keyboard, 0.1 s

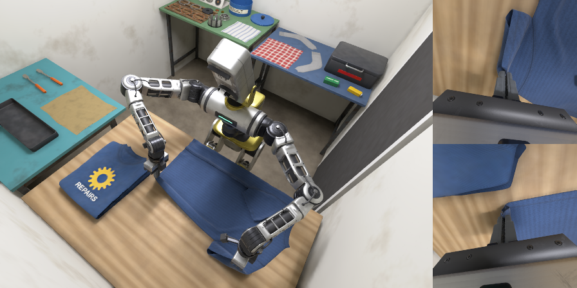R -204 993 541, -9 99 -13, 55 16 82, 4. L 165 965 171, -7 99 -11, 55 13 82, 2. Base. Camera 1841, 7 80 60, 100 -8 0

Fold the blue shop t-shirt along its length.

R> d3 r4 w4 k1 j1 z2 L> d3 r8 w5 k1 z3
